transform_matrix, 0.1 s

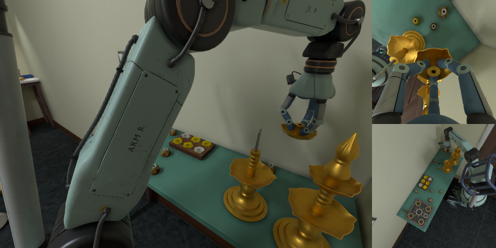R 446 -226 274, 0 0 -100, 20 -98 0, 19, tips 0 -18 146, 15 8 146, -15 9 146. Base. Camera -81 -229 489, 72 55 -44, 61 -80 0
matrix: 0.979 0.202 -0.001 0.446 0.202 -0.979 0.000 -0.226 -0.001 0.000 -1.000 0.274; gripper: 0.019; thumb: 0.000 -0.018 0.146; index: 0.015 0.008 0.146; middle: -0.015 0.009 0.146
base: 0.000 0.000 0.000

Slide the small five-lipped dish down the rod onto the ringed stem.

matrix: 0.994 0.107 -0.004 0.421 0.107 -0.994 0.008 -0.204 -0.003 -0.009 -1.000 0.314; gripper: 0.004; thumb: 0.000 -0.006 0.140; index: -0.002 0.000 0.137; middle: 0.002 -0.001 0.136
